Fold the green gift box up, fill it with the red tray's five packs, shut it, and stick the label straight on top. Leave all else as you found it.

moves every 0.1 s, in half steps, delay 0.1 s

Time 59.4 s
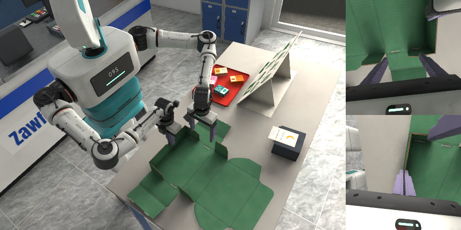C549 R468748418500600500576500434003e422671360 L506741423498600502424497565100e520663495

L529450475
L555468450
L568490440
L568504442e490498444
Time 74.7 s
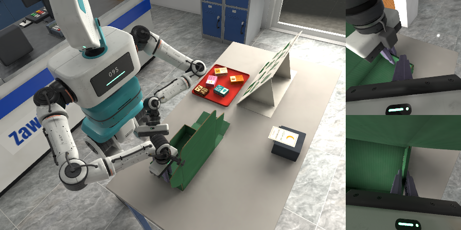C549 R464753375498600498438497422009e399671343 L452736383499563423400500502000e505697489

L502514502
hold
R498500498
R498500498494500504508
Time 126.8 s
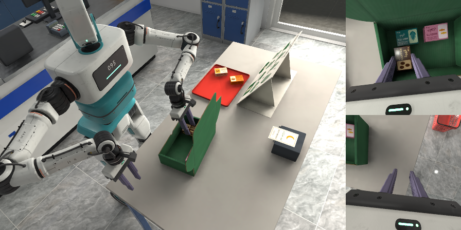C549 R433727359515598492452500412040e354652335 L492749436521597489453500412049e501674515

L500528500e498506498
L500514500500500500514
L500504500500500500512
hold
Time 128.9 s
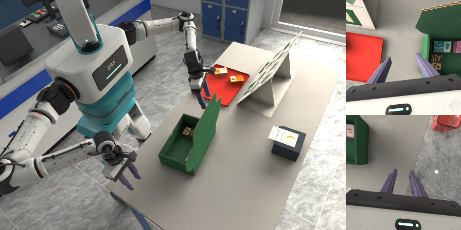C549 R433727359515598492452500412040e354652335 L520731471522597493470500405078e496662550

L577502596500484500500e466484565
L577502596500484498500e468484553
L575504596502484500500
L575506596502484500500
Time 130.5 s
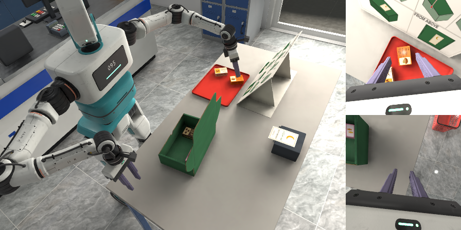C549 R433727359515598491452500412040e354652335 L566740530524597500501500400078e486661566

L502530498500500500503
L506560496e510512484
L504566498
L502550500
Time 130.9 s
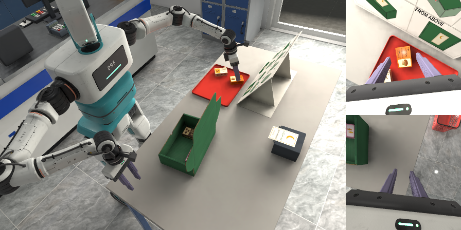C549 R433727359515598491452500412040e354652335 L567750529524597500501500400081e487663564

L498534500
L500518498
L500508500
hold
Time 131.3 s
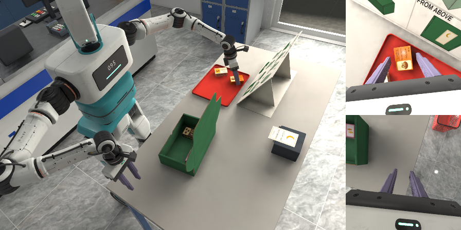C549 R433727359515598492452500412040e354652335 L567755529524597500501500400081e488665563

hold
L500500500500502500460
L500500500500502500460
L500500500500500500460
hold
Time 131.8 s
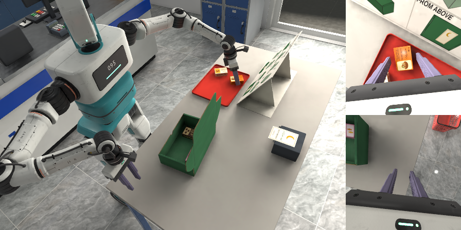C549 R433727359515598492452500412040e354652335 L567755529524597500500500400081e488665563

L500500500500500500461
hold
hold
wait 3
L500480500
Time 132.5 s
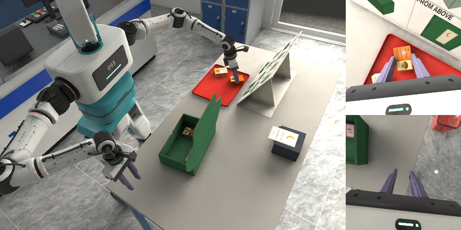C549 R433727359515598492452500412040e354652335 L567755529524597500500500400051e488665563

L500458500
L500434500
L496424494
L477426469500504500500
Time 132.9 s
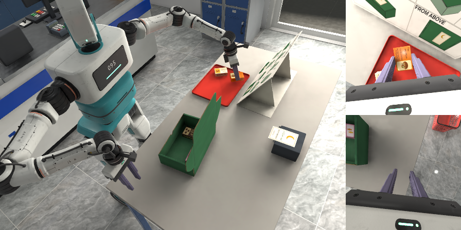C549 R433727359515598491452500412040e354652335 L567744529524597500501500400051e486661566

L454438439502510500500
L438456420502512502500
L432470412500512502500e504492496
L431482408498512502500e510492488
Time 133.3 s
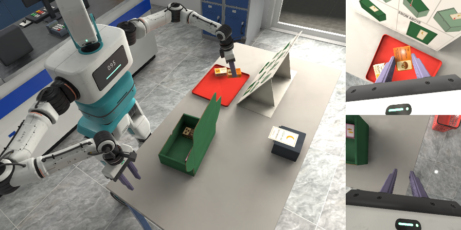C549 R433727359515598492452500412040e354651335 L556732515524597499494501400051e485659567

L431486408500512502500
L429490408500512502500
L429490408498512502500
L429492408498512502500
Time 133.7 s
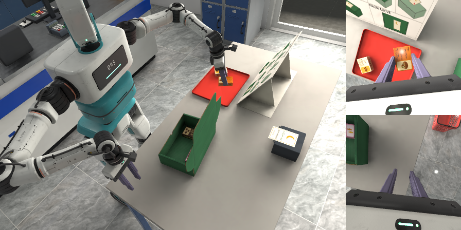C549 R433727359515598491452500412040e355651335 L541729495524597497485501401051e489659562

L429492406500512502500e531502453
L429494406500512500500
L431496408500514500500
L429498410500514502500
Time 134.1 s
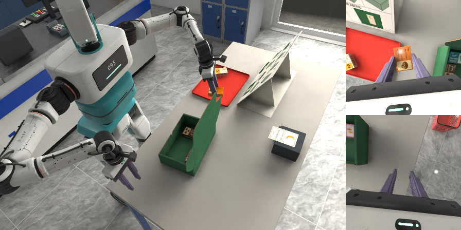C549 R433727359515598491452500412040e355652335 L525727475524597495476501403051e496660551

L429498408498512502500
L431498408498512500500e526506417
L431498408500512500500e525500413
L429498408500512500500
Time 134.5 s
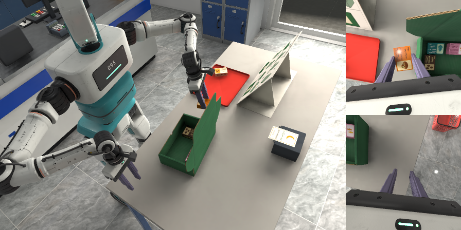C549 R433727359515598491452500412040e355652335 L510727455523597492467500406051e502662532

L429502408500512500500
L429504408498512500500
L431506408498512500500
L431510410498512500500e489506402
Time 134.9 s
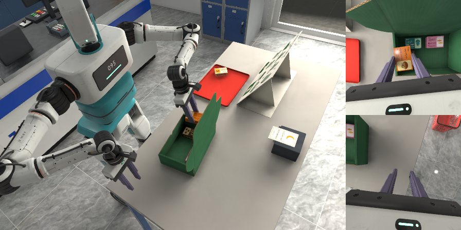C549 R433727359515598491452500412040e355652335 L495728435522597491459501409051e503665510

L436516416498512500500
L459510449
L484504484
L500500500
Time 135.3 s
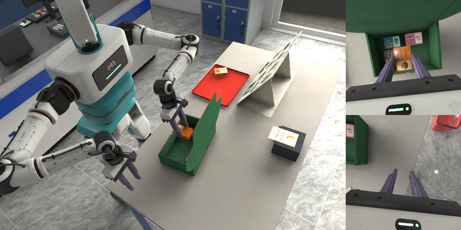C549 R433727359515598491452500412040e355652335 L484730420522597489453501412051e500666497

hold
hold
hold
L500540500
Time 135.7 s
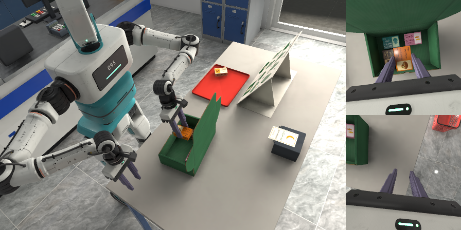C549 R433727359515598492452500412040e354652335 L484730421521597488453500412051e500666497

L500580500
L500592500
L502580500
L500562500e492526500
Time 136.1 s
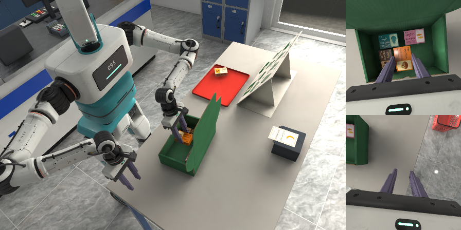C549 R433727359515598492452500412040e354652335 L484746420521597489453500412051e498675497

L500544500
L500526500
L498514500500500500514
L500506500500500500512
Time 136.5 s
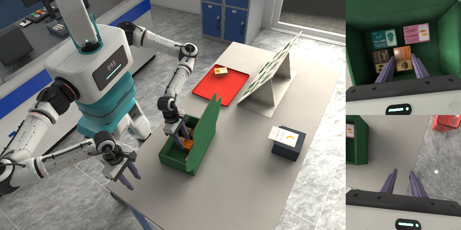C549 R433727359515598492452500412040e354652335 L484754421521597488453500412051e497678497

hold
hold
hold
hold
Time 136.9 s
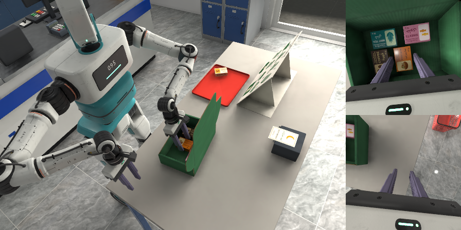C549 R433727359515598491452500412040e354652335 L484755420521597488453500412063e497678497

hold
hold
L500460500
L500418500
L498402500e514450498
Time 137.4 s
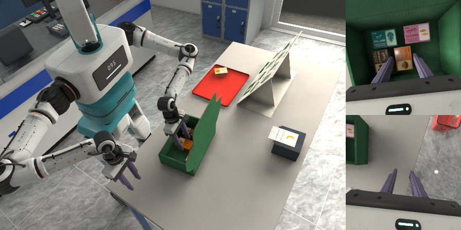C549 R433727359515598492452500412040e354652335 L484749420521597488453500412063e499674498

L504412510502500500518e514452504
L525448547502496500500e517468542
L547484589500490498500
L559500610500488498500
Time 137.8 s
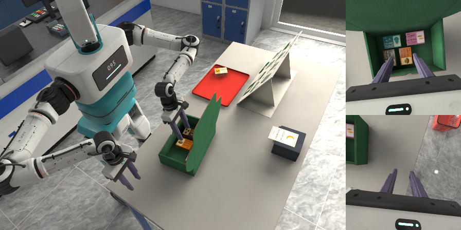C549 R433727359515598492452500412040e354651335 L487734427522597489455500411063e502667508

L557502612500488498500
L555504612502488498500
L557504612502488496500e487480618
L557502612500488496500
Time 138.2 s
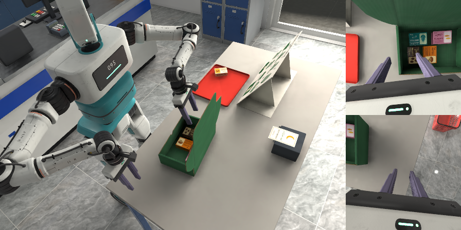C549 R433727359515598492452500412040e354652335 L500734452525596491463501407081e501665534

L557502612500486496500
L555504614502486498500
L555502612502488498500
L555502612500488496500
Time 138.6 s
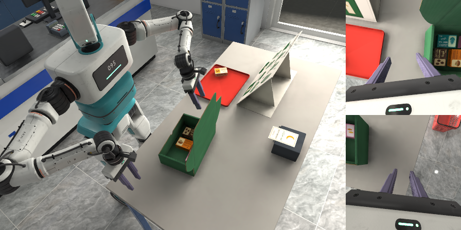C549 R433727359515598492452500412040e354652335 L512735477528596493472501404081e491662559

L555502612500488496500
L555502612500488496500
L555504612500488496500
L557504612500488496500
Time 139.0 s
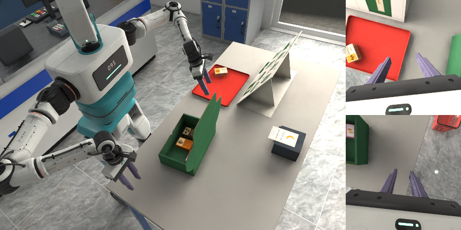C549 R433727359515598492452500412040e354652335 L524735501531595495481501402081e477657576

L557502612500488496500
L555504612500488496500
L553504614500488496500
L553504614498488496500
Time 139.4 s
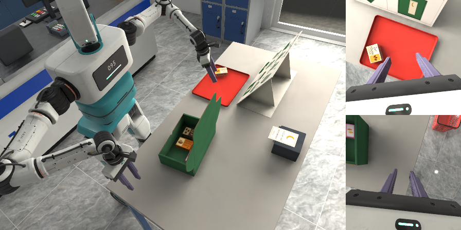C549 R433727359515598492452500412040e354652335 L536736526534594497490501401081e466653584

L551506610498488496500
L541508593500488494500
L530510571500488494500
L515508538
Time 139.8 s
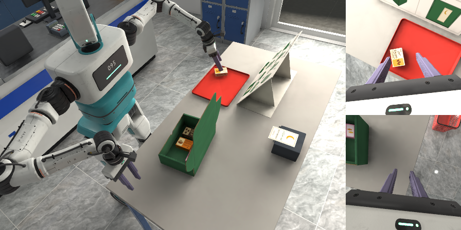C549 R433727359515598492452500412040e354652335 L546738548537593499498500400081e461651586

hold
hold
hold
hold
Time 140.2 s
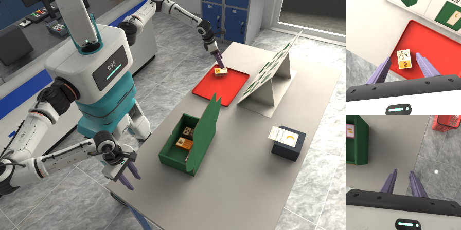C549 R433727359515598492452500412040e354652335 L547738551538593500500500400081e460651586

L500532500
L498560500
L500564500
L500552500
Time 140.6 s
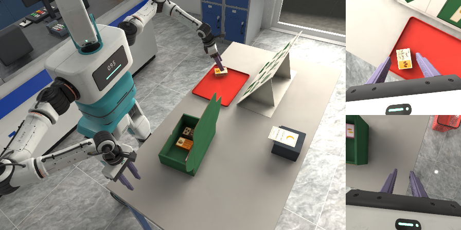C549 R433727359515598492452500412040e354652335 L547747551537593500500500400081e464652585

L500534500
L500520500
hold
hold
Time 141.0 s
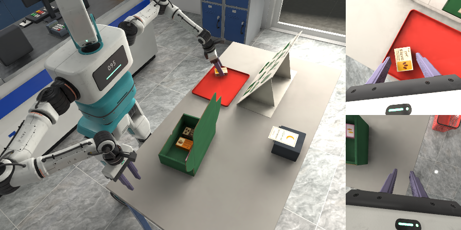C549 R433727359515598492452500412040e354652335 L547754551538593500500500400081e465654584

hold
L500500500500500500460
L500500500500500500460
L500500500500500500460
hold
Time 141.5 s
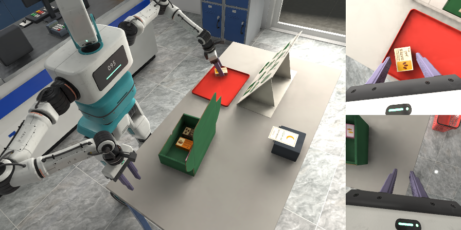C549 R433727359515598492452500412040e354652335 L547754551538593500500500400068e465654584

L500500500500500500470
hold
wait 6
L500480500
L500458500
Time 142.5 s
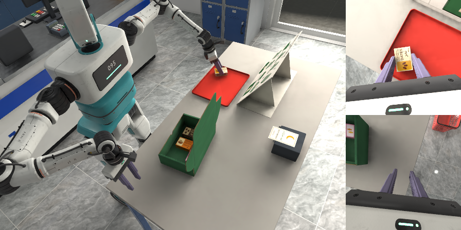C549 R433727359515598491452500412040e354652335 L547753551538593500500500400051e465653584

L500436500
L496422494
L485418470500504502500
L470424439500508502500
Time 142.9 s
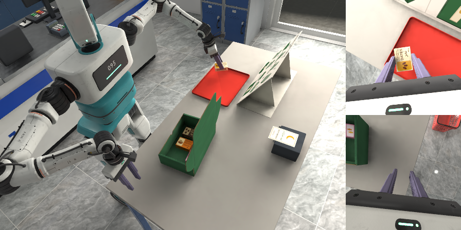C549 R433727359515598491452500412040e354652335 L546739550538593500500500400051e460650587

L458442415500510500500
L453458403500510500500
L451472397500510502500
L449478392500510502500
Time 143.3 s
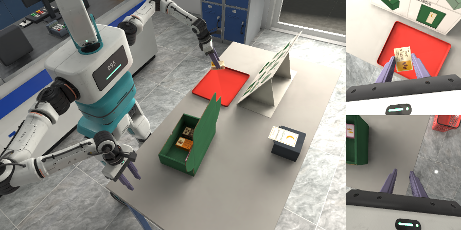C549 R433727359515598491452500412040e354652335 L538727534538593498494500400051e460650586

L449482394500510502500
L449484394498512502500
L449488392498512500500
L447490392500510500500e568524448
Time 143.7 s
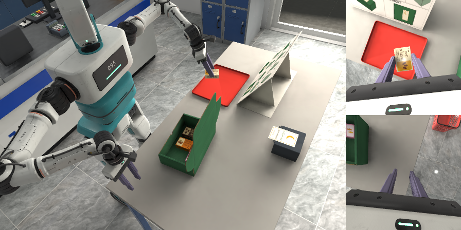C549 R433727359515598491452500412040e354652335 L526723508536593495485500401051e473656579

L449490392500510500500e572522434
L449492394500510502500e572520424
L447496394498510502500e569524412
L447496394498510500500
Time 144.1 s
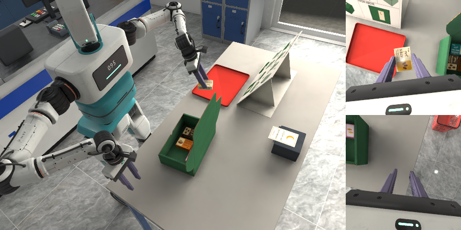C549 R433727359515598491452500412040e355652335 L515721484536593492478500403051e489661562

L447496392500510500500
L447498392500512500500
L449500392498512500500
L447500394498510500500
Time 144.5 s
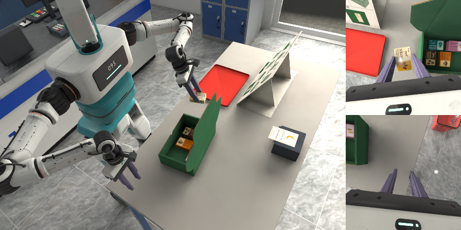C549 R433727359515598491452500412040e354652335 L503721461535593490470501405051e500666537

L447502394498510500500e517508380
L447504392498510500500e507502380
L449506392498510500500
L447508394498512500500
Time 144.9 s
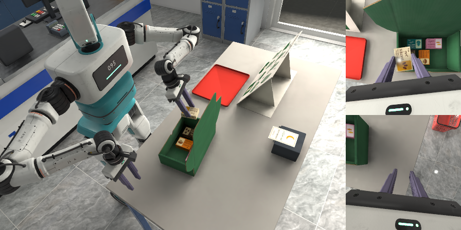C549 R433727359515598491452500412040e355652335 L492721437534593487463500407051e502668509

L447510394498512500500
L449516394498510500500
L451528399498510500500
L455536411498510500500e462510421
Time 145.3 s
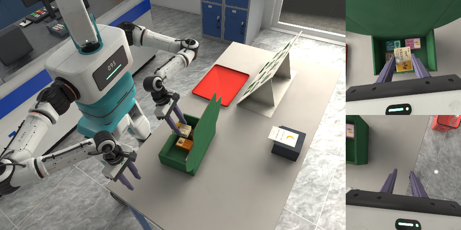C549 R433727359515598491452500412040e355652335 L482724417534593485457501410051e498670491

L474526447498508500500
L493508482
hold
hold
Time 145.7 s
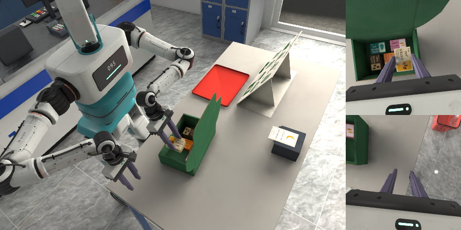C549 R433727359515598491452500412040e354652335 L476729405533593482453500412051e493671481

L500542500
L500582500
L500592500
L500580500
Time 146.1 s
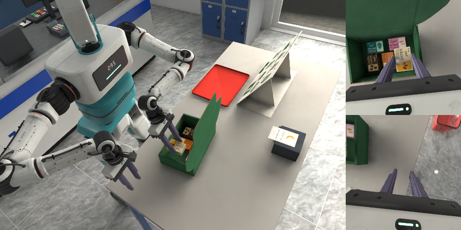C549 R433727359515598492452500412040e354652335 L476740405533593483453500412051e491678482

L500562500e492524504
L500544500
L500526500
L500514500500500500515
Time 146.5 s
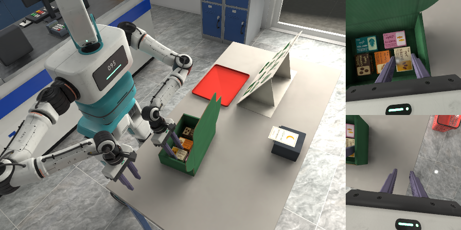C549 R433727359515598491452500412040e354652335 L476753405533593482453500412051e489683482

L500506502500498500512
hold
L500500500500500500500
L500500500
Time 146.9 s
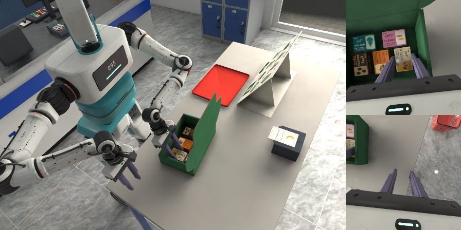C549 R433727359515598492452500412040e354652335 L476754405533593482453500412065e489683482

hold
hold
hold
R505488458506474498520 L500462500
R514476422512448496500 L500424500
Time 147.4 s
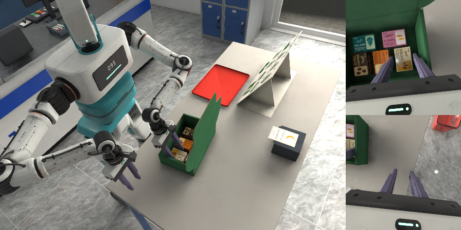C549 R434726356516599494459501409040e352652335 L476751405533593482453500412063e490682482

R546474423514440492500 L500408498e514454492
R582478446512440490500 L504414506502504500477e518452501
R603482469510440488500 L529436535502522504500
R606484485510440486500 L554460566502542508500
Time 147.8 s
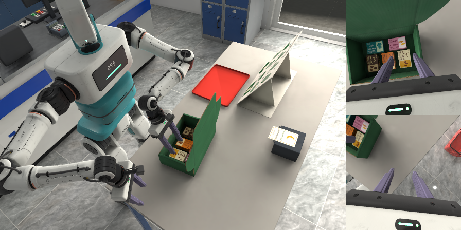C549 R449721343521597514503513401060e360651334 L478733408531593481447500415063e495673486

R608486497509440482500 L562472582500550508500
R610488505509440478500 L560474586498552508500
R610492513509442476500e602510509 L558478588498552506500
R607492521507444474500e604510517 L557480590496552504500
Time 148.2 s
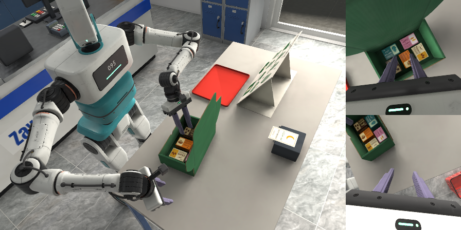C549 R469718343524592530543517411060e376652334 L490727424518594471422495438040e502669510

R605494531507444472500 L555484590494552504500
R601494543507446470500 L555486590492554502500e472476629
R590496559507448466500 L557486590490552502500
R576498564505452466500 L557486590488552500500
